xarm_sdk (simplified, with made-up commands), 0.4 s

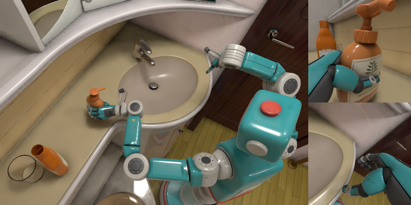R 386 -1 1060, 14 27 -95, 60 -78 -14, 48, tips 9 2 82, 14 60 83, 2 60 83, -8 61 80, -18 60 71. L 403 450 943, 71 55 -44, 43 -84 -34, 35, tips 20 -6 81, 13 -52 83, 2 -51 83, -10 -49 80, -18 -46 72. Camera 6 412 1630, 44 -24 -87, -31 -94 10
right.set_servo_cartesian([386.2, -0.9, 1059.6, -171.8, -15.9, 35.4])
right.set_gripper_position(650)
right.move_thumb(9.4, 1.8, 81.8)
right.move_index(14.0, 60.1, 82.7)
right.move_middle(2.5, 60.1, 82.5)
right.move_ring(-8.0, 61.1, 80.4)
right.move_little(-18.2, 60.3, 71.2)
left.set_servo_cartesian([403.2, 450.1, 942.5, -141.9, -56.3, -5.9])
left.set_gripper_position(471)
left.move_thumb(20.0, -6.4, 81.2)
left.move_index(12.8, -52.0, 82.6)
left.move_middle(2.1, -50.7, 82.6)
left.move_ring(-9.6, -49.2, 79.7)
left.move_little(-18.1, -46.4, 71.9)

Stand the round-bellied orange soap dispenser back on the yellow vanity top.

right.set_servo_cartesian([386.3, -1.0, 1059.4, -171.8, -15.9, 35.4])
right.set_gripper_position(651)
right.move_thumb(9.6, 1.7, 81.8)
right.move_index(14.0, 60.0, 82.7)
right.move_middle(3.3, 60.5, 82.6)
right.move_ring(-8.2, 61.4, 80.7)
right.move_little(-18.1, 60.5, 71.1)
left.set_servo_cartesian([371.9, 538.0, 935.6, -147.3, -57.0, 13.4])
left.set_gripper_position(268)
left.move_thumb(18.6, -58.9, 43.7)
left.move_index(12.9, -23.0, 70.7)
left.move_middle(3.1, -36.6, 77.6)
left.move_ring(-8.7, -42.2, 77.9)
left.move_little(-18.5, -46.9, 72.0)
